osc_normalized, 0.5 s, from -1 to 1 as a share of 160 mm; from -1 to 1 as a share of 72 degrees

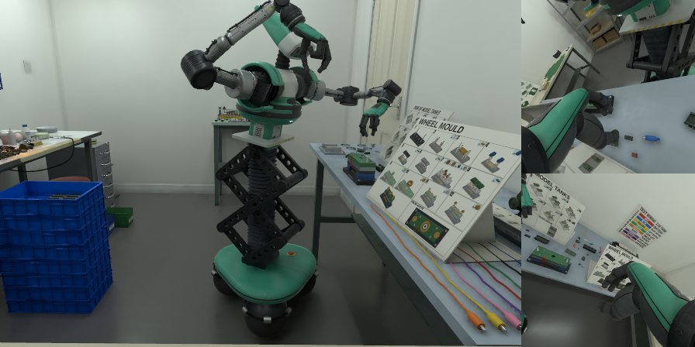R 334 -344 1202, 1 0 -100, 97 26 1, 24, tips 15 27 125, 23 66 126, 6 67 125, -10 40 66, -21 39 59. L 426 135 947, 0 -2 -100, 47 88 -1, 36, tips 15 -21 125, 24 -72 125, 6 -72 125, -10 -40 66, -21 -39 59. Base. Camera 743 -1418 1164, -47 84 -26, 87 49 2

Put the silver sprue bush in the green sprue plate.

[0.000, 0.000, 0.000, 0.000, 0.000, 0.000, 0.50, 0.000, 0.000, 0.000, 0.000, 0.000, 0.000, 0.000, 0.000, 0.000, 0.000, 0.000, 0.000, 0.000, 0.000, 0.000, -0.091, 0.748, -0.005, -0.003, -0.003, 0.238, 0.24, 0.000, 0.000, 0.000, 0.000, 0.000, 0.000, 0.000, 0.000, 0.000, 0.000, 0.000, 0.000, 0.000, 0.000, 0.000, 0.000, 0.000, 0.000]
